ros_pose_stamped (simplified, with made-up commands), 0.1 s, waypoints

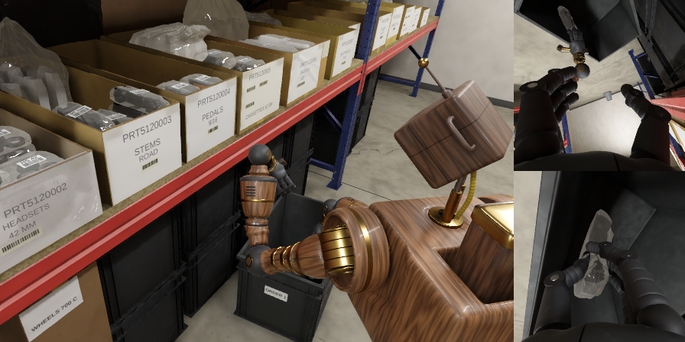R 653 -8 411, -1 10 -100, 13 99 9, 0, tips 0 -12 141, 23 -9 142, 0 5 147, -23 1 147. L 613 218 824, 39 -55 -74, 92 23 32, 67, tips 0 43 145, 23 -41 146, 0 -41 146, -23 -41 147. Camera -544 639 1598, 83 -22 -52, -22 -97 7
right_pose: {position: {x: 0.6535, y: -0.0084, z: 0.4111}, orientation: {x: -0.064, y: -0.997, z: -0.048, w: 0.006}}
right_gripper: {position: 0.0000}
right_thumb: {thumb_x: 0.0000, thumb_y: -0.0116, thumb_z: 0.1415}
right_index: {index_x: 0.0230, index_y: -0.0092, index_z: 0.1416}
right_middle: {middle_x: 0.0000, middle_y: 0.0054, middle_z: 0.1472}
right_ring: {ring_x: -0.0230, ring_y: 0.0015, ring_z: 0.1470}
left_pose: {position: {x: 0.6129, y: 0.2185, z: 0.8242}, orientation: {x: 0.616, y: 0.700, z: -0.080, w: 0.352}}
left_gripper: {position: 0.0665}
left_thumb: {thumb_x: 0.0000, thumb_y: 0.0429, thumb_z: 0.1449}
left_index: {index_x: 0.0230, index_y: -0.0413, index_z: 0.1465}
left_middle: {middle_x: 0.0000, middle_y: -0.0413, middle_z: 0.1462}
left_ring: {ring_x: -0.0230, ring_y: -0.0406, ring_z: 0.1468}

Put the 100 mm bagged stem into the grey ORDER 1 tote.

right_pose: {position: {x: 0.6546, y: -0.0087, z: 0.3906}, orientation: {x: -0.063, y: -0.997, z: -0.049, w: 0.007}}
right_thumb: {thumb_x: 0.0000, thumb_y: -0.0016, thumb_z: 0.1370}
right_index: {index_x: 0.0230, index_y: -0.0091, index_z: 0.1423}
right_middle: {middle_x: 0.0000, middle_y: -0.0045, middle_z: 0.1421}
right_ring: {ring_x: -0.0230, ring_y: -0.0086, ring_z: 0.1419}
left_pose: {position: {x: 0.6114, y: 0.2185, z: 0.8037}, orientation: {x: 0.617, y: 0.700, z: -0.081, w: 0.351}}
left_gripper: {position: 0.0668}
left_thumb: {thumb_x: 0.0000, thumb_y: 0.0430, thumb_z: 0.1448}
left_index: {index_x: 0.0230, index_y: -0.0421, index_z: 0.1466}
left_middle: {middle_x: 0.0000, middle_y: -0.0421, middle_z: 0.1467}
left_ring: {ring_x: -0.0230, ring_y: -0.0415, ring_z: 0.1465}
